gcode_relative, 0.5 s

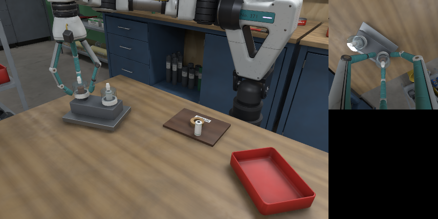R 581 -319 93, -1 0 -100, 43 -90 -1, 51, tips 0 -32 199, 27 16 199, -28 16 199. Camera 947 282 410, -68 -53 -51, -62 79 1

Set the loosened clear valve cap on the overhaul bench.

G91 G1 X-0.5 Y0.5 Z-0.1 A-0.2 B-0.1 C-58.0 S51.7
